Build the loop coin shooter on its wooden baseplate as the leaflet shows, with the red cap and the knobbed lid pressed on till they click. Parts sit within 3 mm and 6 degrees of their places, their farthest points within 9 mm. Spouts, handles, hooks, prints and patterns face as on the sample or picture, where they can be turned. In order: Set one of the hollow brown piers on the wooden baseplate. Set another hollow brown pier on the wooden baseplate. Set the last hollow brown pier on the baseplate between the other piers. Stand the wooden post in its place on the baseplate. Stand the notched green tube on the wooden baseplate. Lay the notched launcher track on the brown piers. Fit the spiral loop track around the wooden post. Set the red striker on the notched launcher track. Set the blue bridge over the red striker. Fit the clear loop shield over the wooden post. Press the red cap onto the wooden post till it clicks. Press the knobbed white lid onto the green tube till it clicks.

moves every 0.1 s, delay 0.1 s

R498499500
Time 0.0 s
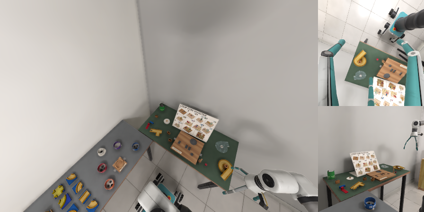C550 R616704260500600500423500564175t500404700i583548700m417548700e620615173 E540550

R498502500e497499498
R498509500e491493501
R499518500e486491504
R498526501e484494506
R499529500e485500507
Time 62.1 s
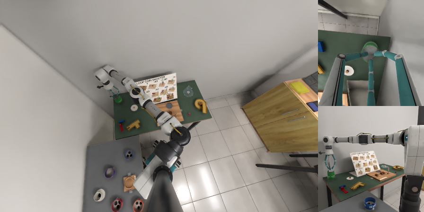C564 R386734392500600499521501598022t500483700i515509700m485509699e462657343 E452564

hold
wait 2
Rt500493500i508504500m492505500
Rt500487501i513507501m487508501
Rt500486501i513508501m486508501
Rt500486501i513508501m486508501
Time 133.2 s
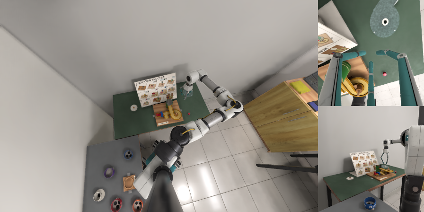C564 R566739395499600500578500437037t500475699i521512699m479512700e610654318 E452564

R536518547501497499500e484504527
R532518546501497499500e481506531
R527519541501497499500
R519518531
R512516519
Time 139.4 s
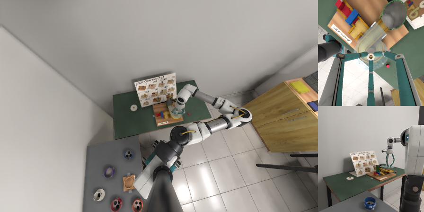C564 R539733344500600500588500547021t500483699i514508698m486508698e617652302 E452564

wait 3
R499499500
hold
Ri492497498m507496498
hold
hold
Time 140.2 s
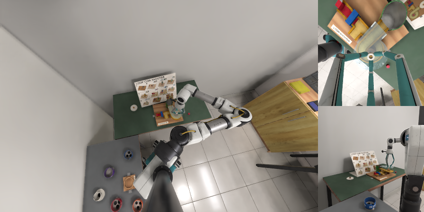C564 R539733345500600500588501547021t500483698i514509698m486508698e617652302 E452564

R500503500501500500500
R500506501501501499500
R500508501
R499509500501500499500
R499510499
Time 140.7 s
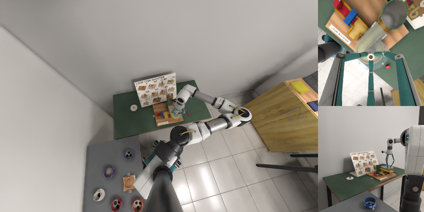C564 R540736345500600501589499546021t500483698i514509699m486508698e617652303 E452564

R499510498
R500513499
R501516500t500504499i494495498e500504500
R501518500
R501520500
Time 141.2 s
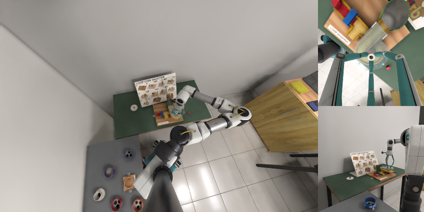C564 R540737347500600502589499546020t500484697i514510697m486509696e617652304 E452564

R501521500
hold
hold
hold
hold
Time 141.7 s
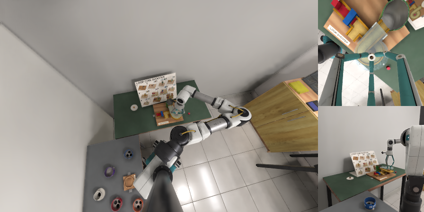C564 R540737348500600502589499546020t500485696i514511697m486510696e618652305 E452564

hold
R501515499
R501509499
R501503499
R501498498
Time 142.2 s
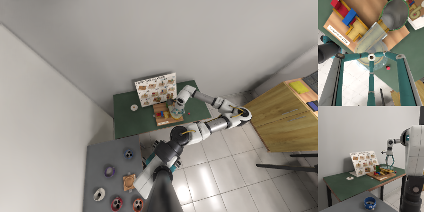C564 R540737347500600501589499546020t500485697i514510697m487510696e618652304 E452564

R499497497
R498496495
hold
hold
hold
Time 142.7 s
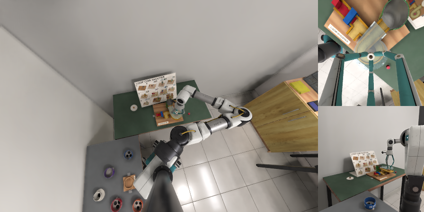C564 R540736344500600501588499547021t500483698i514508698m486508698e617651302 E452564

hold
R499500499501502500500
R499502499501504500500
R499504499
R499505499
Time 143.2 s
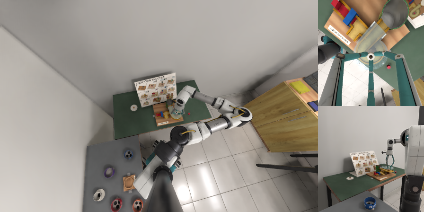C564 R539736344501600502590499544021t500483698i514508698m486508698e617651302 E452564

R500506499e500504499
R500508499
R500508500
R499508500
R499508500i493497498
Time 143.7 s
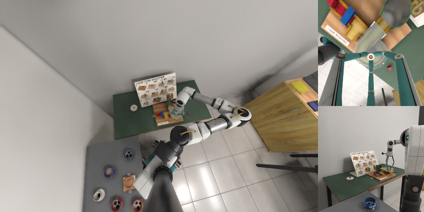C564 R539740345501600502590499543021t500483698i515508698m486508698e617652303 E452564

R499507499
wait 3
Rt500503499i497498499m503498499
Rt500499500i500499500m500500501
Ri501500500m499500500
Rt500498500i502501500m498501500
Rt500498500m498501500
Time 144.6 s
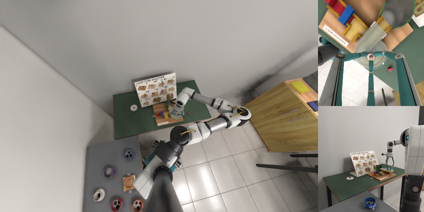C564 R540742345501600502590499543027t500480698i517510698m484510698e617652303 E452564

Rt500498500i502502500m498501500
Rt500498500m498501500
Rm498501500
R499496499i502501500m498501500
R499487499t500499500
R502478500i502501501m498501501
R507472500t500499501e504499486
R519476502t500499501m498501501e507501475
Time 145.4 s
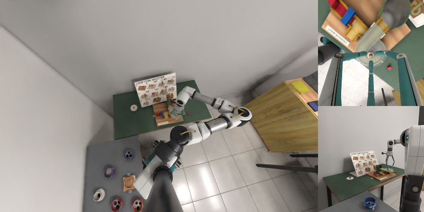C564 R540736345501600502590499543031t500478698i519512699m481511699e617651301 E452564

R533486505t500499501i501500500e509501464
R548498508e509499455
R557508509499500500500t500499500e508499453
R559516510e506501458
R556522510499500501500e504502466
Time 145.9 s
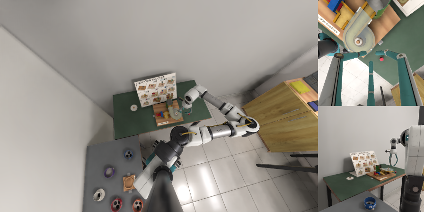C564 R560735348500600501590500543033t500477699i520512699m480512699e621651283 E452564

R547528508e502506477
R537533506e500509489
R524534504e500510497
R513531502500500499500e500510503
R505522501
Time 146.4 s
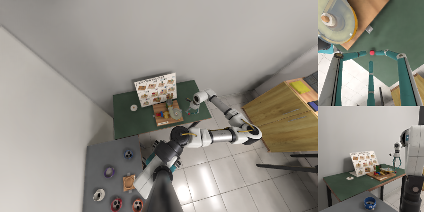C564 R575749351499600500590501543034t500477699i520512699m480512699e621654277 E452564

R500512500
hold
hold
hold
hold
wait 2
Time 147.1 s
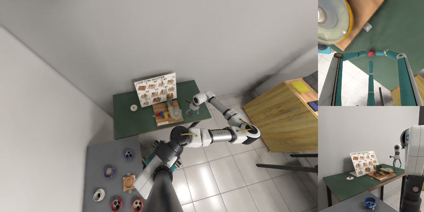C564 R576753351500600500590500543034t500477699i520512699m480512699e621655278 E452564

R499498500
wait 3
R498504499
R498509499
R498514499
R499515499
R499514500
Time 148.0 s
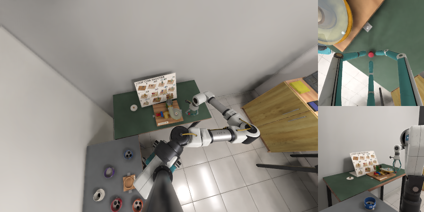C564 R575757351500600500590500543034t500477699i520512699m480512699e621656279 E452564

R499511500e499509505
Re500506502
R499502499
hold
hold
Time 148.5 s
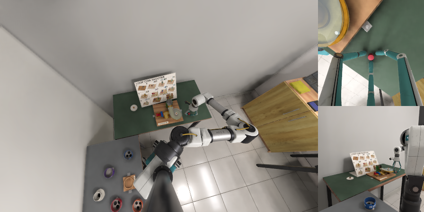C564 R575760351500600500590500543034t500477699i520512699m480512699e621657280 E452564

hold
Rt500505500i496498500m504497500
Rt500510500i491495500m508495500
Rt500503499i496498499m504497499
Rt500507498i490494497m510494497
Rt500507498i490494497m510494497
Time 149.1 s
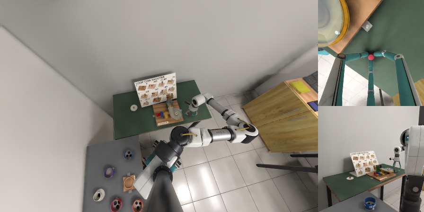C564 R575760351500600500590500543019t500483698i514508698m487507698e621657280 E452564

hold
hold
Rt500507498m509495497
R499496500
R499490500
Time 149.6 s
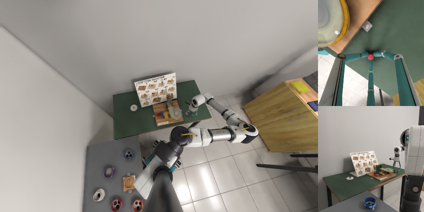C564 R575759351500600500590500543017t500485699i513507699m488507699e621657280 E452564

R497480499
R493469498e500493498
R485461497e500494499
R476458495
R465459493
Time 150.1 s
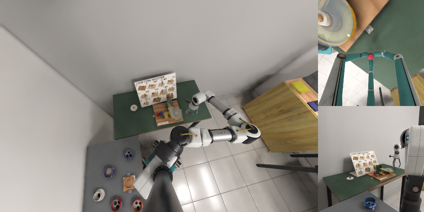C564 R571747350500600500590500543017t500485699i513507699m488507699e621654278 E452564

R455462492
R448466491e497497530
R444469491e495501538
R445474490e494503540
R449482491
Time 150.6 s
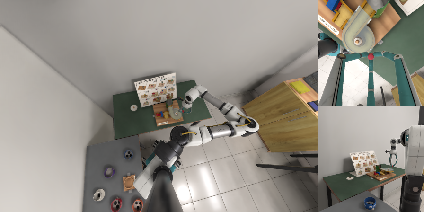C564 R550733347500600501590500543017t500485699i513507699m488507699e620652291 E452564

R459493492
R472503495
R485508497
R494507498
R498503498500500501500
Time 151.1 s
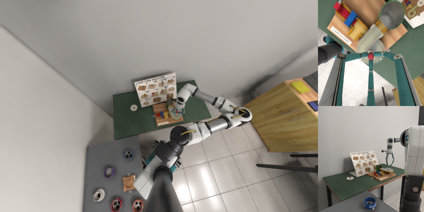C564 R539733345500600500590500543017t500485699i513507699m488507699e617651302 E452564

hold
hold
hold
Rm508494497
hold
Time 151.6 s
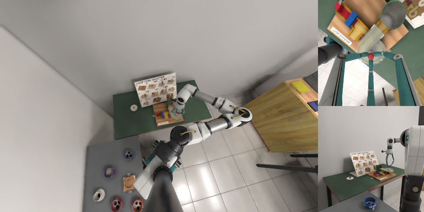C564 R539733345499600500590501543017t500485699i513507699m488507699e617651302 E452564

R500499499
hold
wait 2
R501501498500500499500
R502504498
R501506498
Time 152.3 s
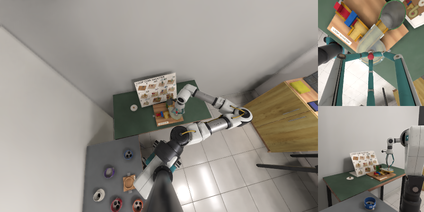C564 R540734344500600500590500543017t500485699i512507699m488506699e617651302 E452564

R500507499
R499507499
R499507499
R499506499e500503500
R500506499e499504500
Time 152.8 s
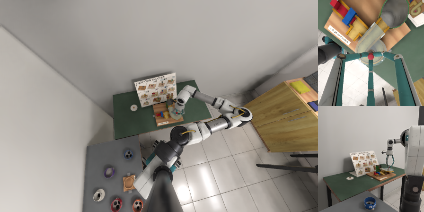C564 R540737344500600500590500543017t500485699i513507699m488506699e617651302 E452564

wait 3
Rt500505499i493496498m506496498
Rt500502499i498499499m502499499
Rt500499500i501500500m499500500
Rt500499500i501501500m499501500
Rt500498500i501501500m498501500
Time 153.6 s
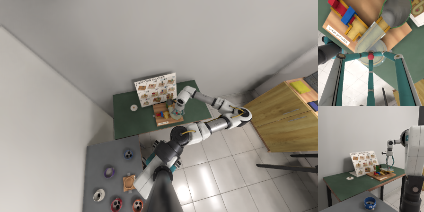C564 R540738344500600500590500543020t500483699i514508699m486507699e617652302 E452564

Rt500498500i501501500
hold
R499494499i502501500m498501500
R499490499
R499486499500501500500i502501500m498502500
R499487499t500499500
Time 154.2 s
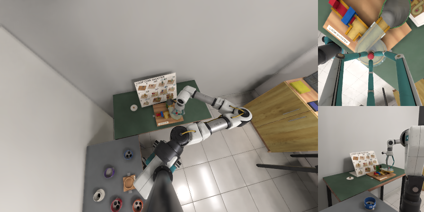C564 R540736344500600500590500543025t500481699i516509699m484509699e617651302 E452564

R498490499t500499501
hold
hold
hold
Rt500503500i498499501m501499501
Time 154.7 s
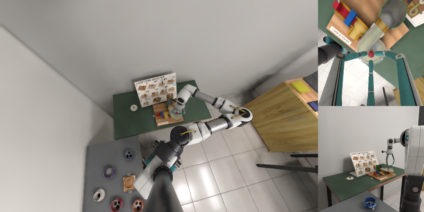C564 R540734344500600500590500543027t500480700i517510699m483510699e617651302 E452564

Rt500506500i497498501m503498501
Rt500506500i496498500m504498500
Rt500506500i495497500m505497500
Rt500506500i495497500m505497500
Rt500506500i495497500m504497500
